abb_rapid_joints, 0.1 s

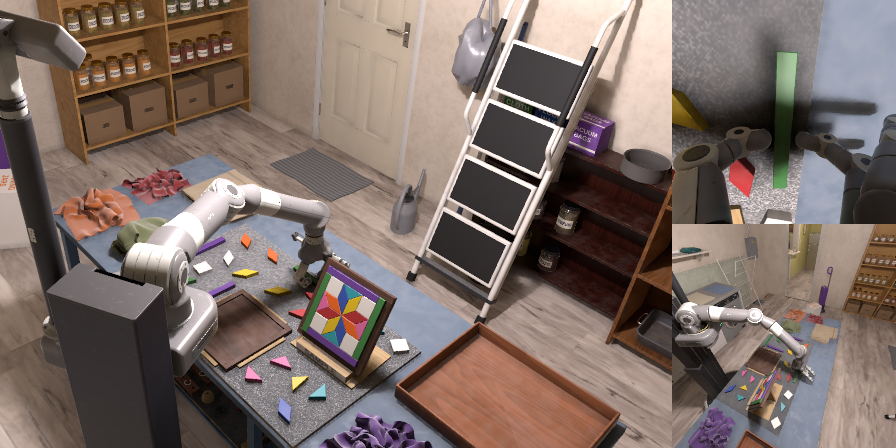R joints -12 95 -53 49 50 66 -24, 770 -110 26, 5 -3 -100, 89 -45 6, 29, tips 0 -28 158, 30 125 157, 0 24 160, -30 125 157. Torso joints 979. Base. Camera -834 -675 1435, 79 25 -57, 34 -94 6
MoveAbsJ [-12.1,94.8,-52.9,48.8,49.7,65.9,-23.7], vmax, fine, tool0;
g_MoveTo 28.6;
Set_thumb [0.0,-27.7,157.8];
Set_index [30.3,124.9,156.8];
Set_middle [0.0,24.3,159.9];
Set_ring [-30.3,124.9,156.8];
Set_torso [978.6];
Set_base [0.0,0.0,0.0];

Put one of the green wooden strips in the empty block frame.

MoveAbsJ [-12.2,94.7,-52.9,48.9,49.8,65.8,-23.7], vmax, fine, tool0;
g_MoveTo 22.6;
Set_thumb [0.0,-22.6,157.8];
Set_index [30.3,124.5,156.7];
Set_middle [0.0,19.7,160.0];
Set_ring [-30.3,124.5,156.7];
